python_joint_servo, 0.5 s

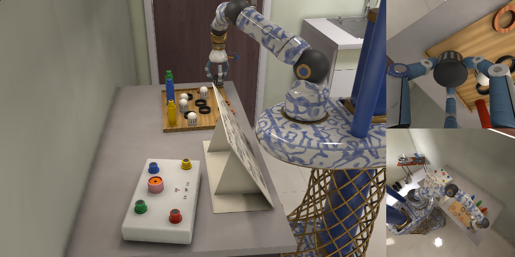R joints 46 63 -41 68 41 62 -122, 292 -542 887, 0 -1 -100, 84 54 0, 48, tips 0 -32 146, 27 16 146, -28 17 146. Torso joints 577. Base. Camera 494 1039 1552, -4 -86 -51, -100 6 -3
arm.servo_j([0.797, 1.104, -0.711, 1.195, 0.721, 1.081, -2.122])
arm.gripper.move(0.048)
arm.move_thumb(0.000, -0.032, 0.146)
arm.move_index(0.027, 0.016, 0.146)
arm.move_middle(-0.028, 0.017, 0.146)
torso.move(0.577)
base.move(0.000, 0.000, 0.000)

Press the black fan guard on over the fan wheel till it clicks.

arm.servo_j([0.533, 0.839, -0.815, 1.499, 0.656, 1.087, -2.059])
arm.gripper.move(0.033)
arm.move_thumb(0.000, -0.004, 0.133)
arm.move_index(-0.007, -0.004, 0.125)
arm.move_middle(0.007, -0.004, 0.125)
